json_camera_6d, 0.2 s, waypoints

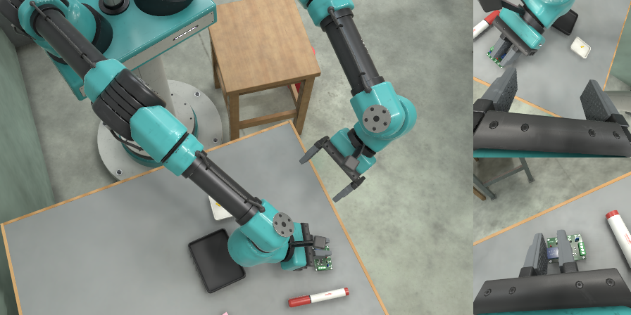R 191 206 1129, 84 15 52, 9 91 -41, 18. L 183 40 1056, -63 63 45, -64 -75 17, 94. Camera 1147, -1 -41 -91
{"right": {"position": [0.191, 0.206, 1.129], "rotation": [0.530, -0.387, -0.755, 0.087, 0.910, -0.406], "gripper": 0.018}, "left": {"position": [0.183, 0.040, 1.056], "rotation": [-0.447, 0.178, -0.877, -0.637, -0.752, 0.172], "gripper": 0.094}}

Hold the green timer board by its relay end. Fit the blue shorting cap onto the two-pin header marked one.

{"right": {"position": [0.191, 0.205, 1.130], "rotation": [0.526, -0.385, -0.758, 0.099, 0.913, -0.396], "gripper": 0.000}, "left": {"position": [0.182, 0.040, 1.056], "rotation": [-0.438, 0.167, -0.883, -0.634, -0.755, 0.171], "gripper": 0.094}}
